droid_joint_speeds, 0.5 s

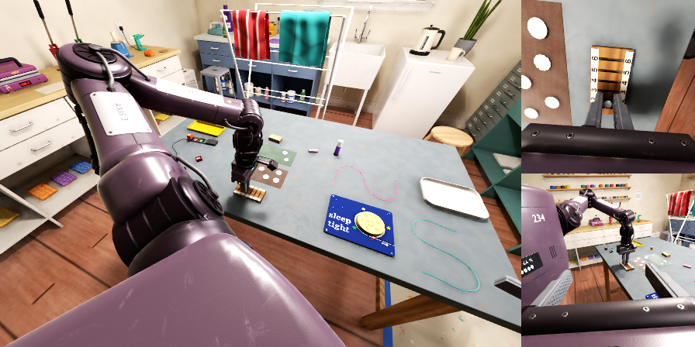R joints 27 68 -21 126 -42 55 -116, 340 -71 282, -28 96 -7, 96 28 1, 110. L joints 22 111 -41 123 -69 4 -124, 291 467 33, -5 7 -100, -83 -55 0, 15. Torso joints 679. Camera 98 69 552, 38 58 -72, 84 -55 0

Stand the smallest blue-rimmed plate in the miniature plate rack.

[0.00, 0.00, 0.00, 0.00, 0.00, 0.00, 0.00, 0.00, -0.01, -0.01, -0.01, -0.01, 0.01, -0.01, -0.03, 0.88, 0.000]
